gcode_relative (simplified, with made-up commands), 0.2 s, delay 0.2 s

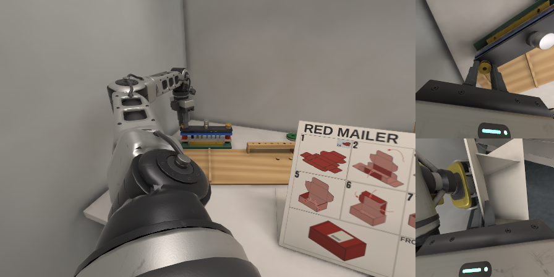R 241 -111 174, -46 35 -81, 87 0 -49, 3. L 145 753 117, 0 0 -100, 49 -87 0, 26. Base. Head 74 29. Camera 65 87 405, 25 84 -48, 96 -28 0

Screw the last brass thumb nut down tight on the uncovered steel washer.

T1 G91 G1 X0.0 Y0.0 Z0.0 A0.0 B0.0 C0.0 S0.0
T2 G91 G1 X0.0 Y0.0 Z0.0 A0.0 B0.1 C-23.4 S0.0
